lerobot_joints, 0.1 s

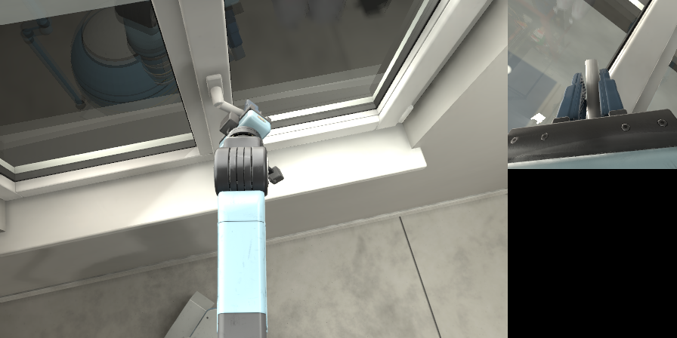R joints -82 -17 -48 94 -15 46 -49, 691 200 1443, 67 41 -62, -74 27 -62, 21. Camera 363 -25 2221, 28 18 -94, 54 -84 0
{"j1.pos": -82.2, "j2.pos": -17.2, "j3.pos": -48.2, "j4.pos": 94.1, "j5.pos": -15.4, "j6.pos": 45.6, "j7.pos": -48.9, "grip.pos": 23}

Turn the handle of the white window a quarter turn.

{"j1.pos": -76.3, "j2.pos": -16.2, "j3.pos": -42.7, "j4.pos": 94.6, "j5.pos": -27.1, "j6.pos": 41.1, "j7.pos": -50.3, "grip.pos": 0}
